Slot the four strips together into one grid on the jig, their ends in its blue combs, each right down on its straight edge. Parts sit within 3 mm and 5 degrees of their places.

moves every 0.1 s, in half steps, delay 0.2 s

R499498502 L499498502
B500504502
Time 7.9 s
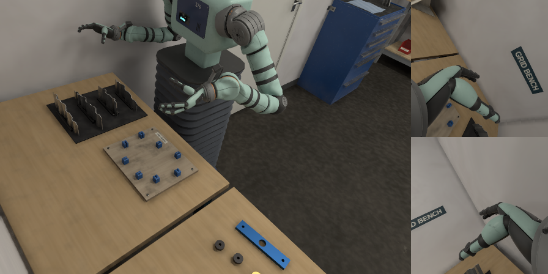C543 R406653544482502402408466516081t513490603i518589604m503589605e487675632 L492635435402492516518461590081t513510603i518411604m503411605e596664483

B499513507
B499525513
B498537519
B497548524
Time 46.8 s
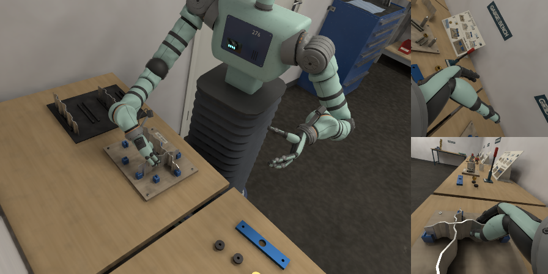C543 R489703427553583515529499404005t514529605i518547604m504546603e477662512 L567635391401492493497461592081t513510603i518411604m503411605e658663461

Ri500506500
Rm499503500
hold
hold
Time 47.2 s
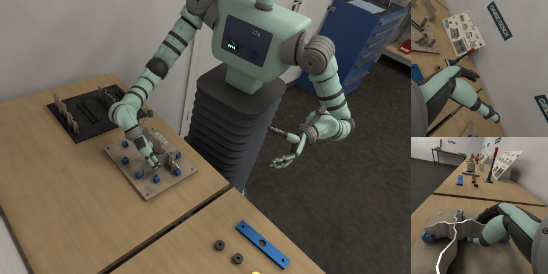C543 R489703427553583515529499404031t513518605i518561605m504561605e477662512 L567635391401492493497461592081t513510603i518411604m503411605e658663461

R500494503
R500484503
R501470502
R500446503
R500426503
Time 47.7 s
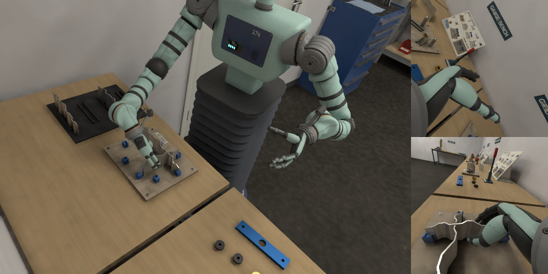C543 R489702427553583515529499404033t513517605i518562605m503562605e477662512 L567635391401492493497461592081t513510603i518411604m503411605e658663461

R501418502
R501420504
R501438504
R500460503
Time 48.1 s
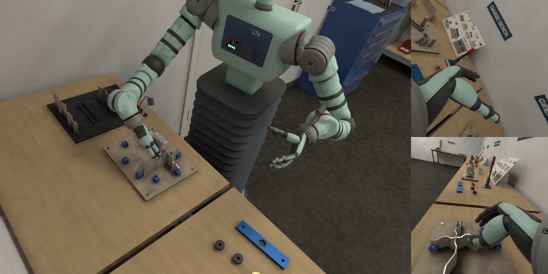C543 R489688427553584515529499404033t513517605i518562605m503562605e473660513 L567635391401492494497461592081t513510603i518411604m503411605e658663461

R501478502
hold
hold
R500498503
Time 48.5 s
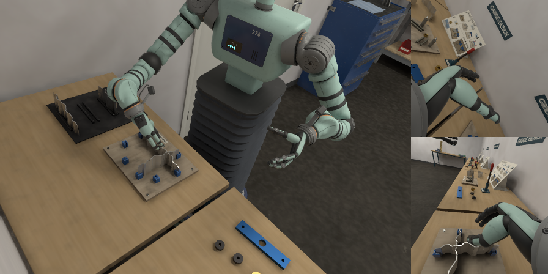C543 R489679427553583515529499404033t513517605i518562605m503562605e470657513 L567635391401492493497461592081t513510603i518411604m503411605e658663461

B500501499
B501509494
B502522484
B504536473
B506547465
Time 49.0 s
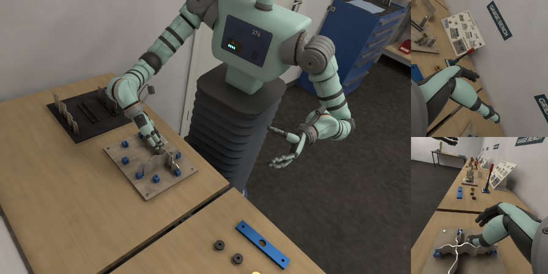C543 R489679428554583515528499404033t513517605i518562605m503562605e471657513 L566635391400492494498461592081t513510603i518411604m503411605e659663459

B507554461
B506554461
B506549464
B505539471
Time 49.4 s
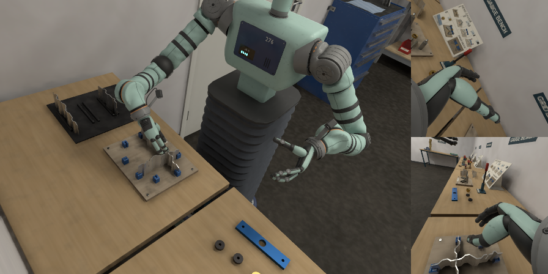C543 R495679421554583509519499402033t513517605i518562605m503562605e485657508 L569635377400492504507461592081t513510603i518411604m503411605e667663437

B503525481
hold
hold
hold
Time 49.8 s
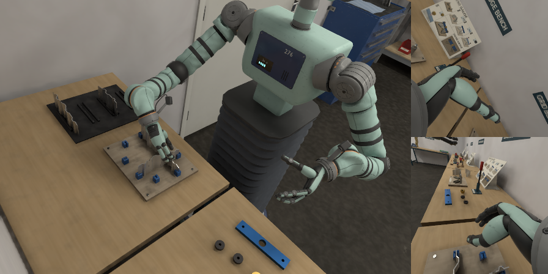C543 R500679415555583505510499401033t513517605i518562605m503562605e497657504 L570636364401491513515460591081t513510603i518411604m503411605e671664416

hold
hold
hold
hold
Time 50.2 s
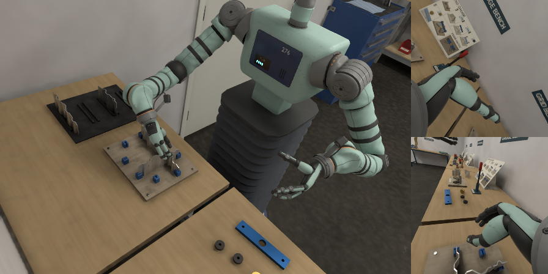C543 R499679417555583504510499400033t513517605i518562605m503562605e497657504 L568635367401492513515461591081t513510603i518411604m503411605e671664416

hold
hold
hold
hold
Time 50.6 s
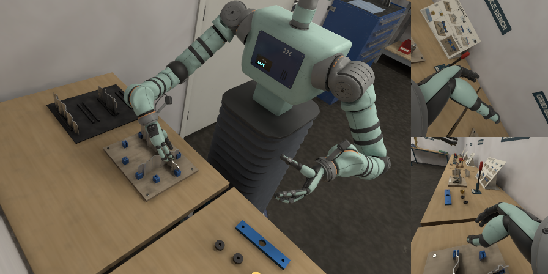C543 R500679416555583505510499400033t513517605i518562605m503562605e497657504 L569635365401492513515461591081t513510603i518411604m503411605e671663416

Re472478513
R503496500e446454524
Re440442524
Re446436518
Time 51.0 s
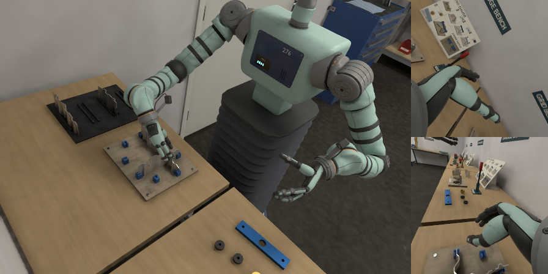C543 R500679416555583505510499401033t513517605i518562605m503562605e494655505 L569635366401492513515461591081t513510603i518411604m503411605e671663416

Re451432512
Re455428505
R500498503e462424497
Re470424491
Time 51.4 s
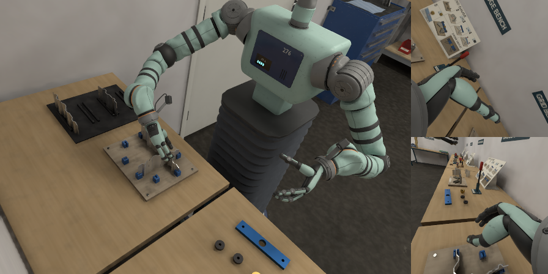C543 R500679416555583505510499401033t513517605i518562605m503562605e483642509 L569635366401492513515461591081t513510603i518411604m503411605e671663416

Re475424486
Re482428481
Re489430476
Re496434472
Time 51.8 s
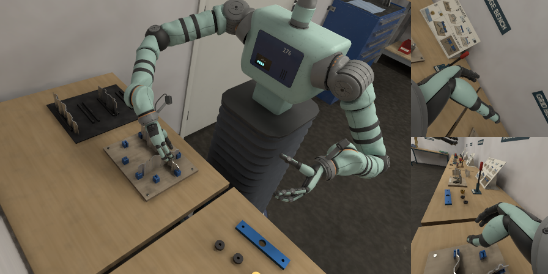C543 R500679416555583505510499400033t513517605i518562605m503562605e475625507 L569635366401492513515461591081t513510603i518411604m503411605e671663416

Re500440470
Re504444469
R499496501497500500500e505464477
R496492499493498502500
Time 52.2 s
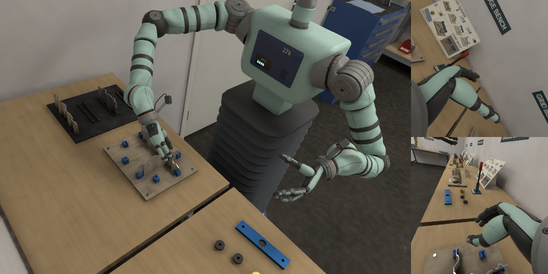C543 R499679416555583504510499400033t513517605i518562605m503562605e474611502 L569635366401492513515461591081t513510603i518411604m503411605e671663416

R493490493485496505500
R485486489473496508500
R480482487468498508500
R478480485466498510500
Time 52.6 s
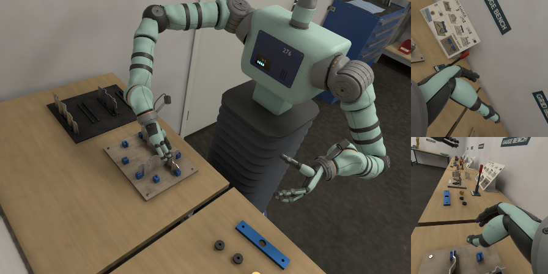C543 R498678415553585500511493401033t513517605i518562605m503562605e474607500 L569635365401492513515461591081t513510603i518411604m503411605e671663416

R474478484465500511500
R472476483464502513500
R470474483464506513500
R465474485465508511500
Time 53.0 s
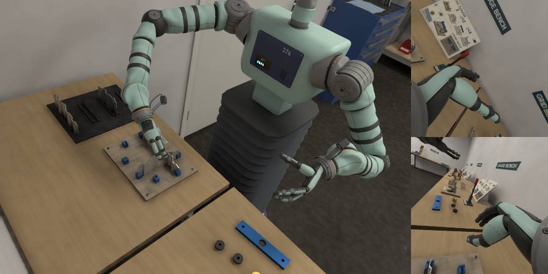C543 R493674410547586479514470406033t513517605i518562605m503562605e473614506 L569635366401492513515461591081t513510603i518411604m503411605e671663416

R461474486467512513500
R457474488468514514500
R450474489470518515500
R446474491472522515500
